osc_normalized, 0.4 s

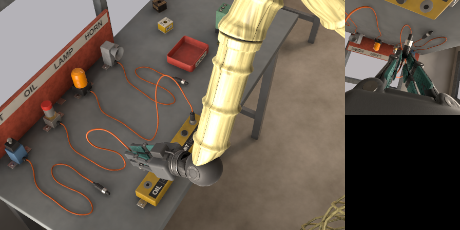R 759 -67 1001, 80 -37 -47, 42 91 -1, 15. Camera 561 513 1953, 10 -60 -79, -99 -11 -4

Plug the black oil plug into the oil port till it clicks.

[-0.146, 0.130, -0.106, -0.178, -0.391, -0.009, 1.00]
